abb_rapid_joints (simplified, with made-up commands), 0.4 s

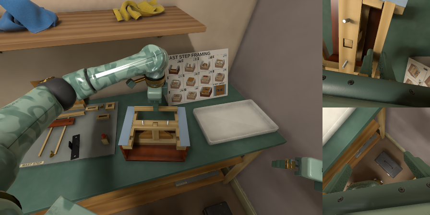R joints 25 60 -26 130 78 -104 79, 442 -311 142, 42 1 -91, 0 -100 -1, 110. L joints 75 34 -67 91 115 -125 25, 526 187 170, 0 0 -100, 94 33 0, 14. Torso joints 319. Base. Head 20 46. Camera 149 27 588, 65 24 -72, 34 -94 0
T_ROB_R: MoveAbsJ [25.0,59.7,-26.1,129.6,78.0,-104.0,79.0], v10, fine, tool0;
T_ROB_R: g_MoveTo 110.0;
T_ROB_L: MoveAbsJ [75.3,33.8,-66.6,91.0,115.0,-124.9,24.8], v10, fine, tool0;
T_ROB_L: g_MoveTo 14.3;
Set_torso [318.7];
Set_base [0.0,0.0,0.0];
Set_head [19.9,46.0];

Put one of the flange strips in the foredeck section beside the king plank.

T_ROB_R: MoveAbsJ [25.1,59.7,-26.2,129.6,78.0,-104.0,79.0], v10, fine, tool0;
T_ROB_L: MoveAbsJ [74.8,32.8,-67.8,89.7,113.9,-125.4,24.5], v40, fine, tool0;
T_ROB_L: g_MoveTo 0.4;
